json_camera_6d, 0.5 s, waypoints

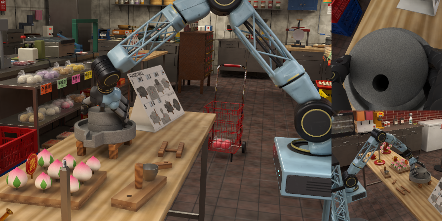R -239 13 1651, -13 53 84, 98 17 5, 141, tips 0 -81 176, 30 76 178, 0 83 178, -30 83 177. Camera 539, 3 -97 -22
{"arm": {"position": [-0.239, 0.013, 1.651], "rotation": [0.114, -0.831, 0.544, 0.985, 0.167, 0.049], "gripper": 0.141, "thumb": [0.000, -0.081, 0.176], "index": [0.030, 0.076, 0.178], "middle": [0.000, 0.083, 0.178], "ring": [-0.030, 0.083, 0.177]}}

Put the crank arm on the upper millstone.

{"arm": {"position": [-0.238, -0.004, 1.647], "rotation": [0.113, -0.831, 0.545, 0.985, 0.167, 0.050], "gripper": 0.152, "thumb": [0.000, -0.091, 0.176], "index": [0.030, 0.089, 0.178], "middle": [0.000, 0.090, 0.178], "ring": [-0.030, 0.089, 0.178]}}
